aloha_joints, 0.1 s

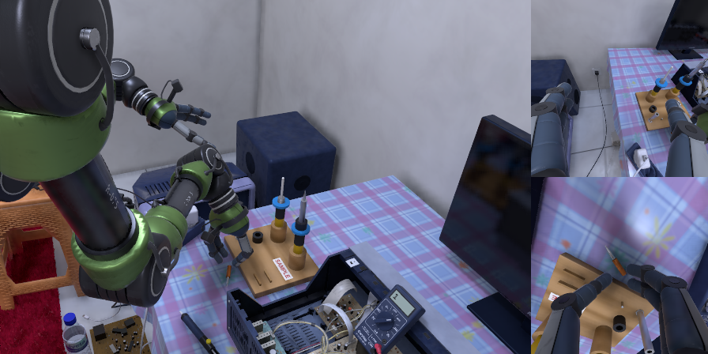R joints -39 12 76 -38 -100 -75, 467 2 51, -1 0 -100, -36 93 0, 20, tips 0 -19 146, 12 18 146, -12 18 146. L joints 24 -2 108 70 -102 32, 559 217 250, 76 -41 -50, -48 -88 0, 126, tips 0 75 146, 12 -73 147, -12 -73 147. Torso joints 504. Base. Camera 14 -601 800, 55 61 -57, 76 -65 5
[0.425, -0.035, 1.878, 1.220, -1.778, 0.558, 1.00, 0.000, 0.075, 0.146, 0.012, -0.073, 0.147, -0.012, -0.073, 0.147, -0.684, 0.211, 1.326, -0.671, -1.744, -1.303, 0.15, 0.000, -0.019, 0.146, 0.012, 0.018, 0.146, -0.012, 0.018, 0.146, 0.504, 0.000, 0.000, 0.000]

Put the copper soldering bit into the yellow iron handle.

[0.425, -0.036, 1.878, 1.220, -1.778, 0.558, 1.00, 0.000, 0.075, 0.146, 0.012, -0.074, 0.146, -0.012, -0.074, 0.146, -0.686, 0.196, 1.339, -0.673, -1.720, -1.292, 0.15, 0.000, -0.019, 0.145, 0.012, 0.018, 0.146, -0.012, 0.018, 0.146, 0.504, 0.000, 0.000, 0.000]
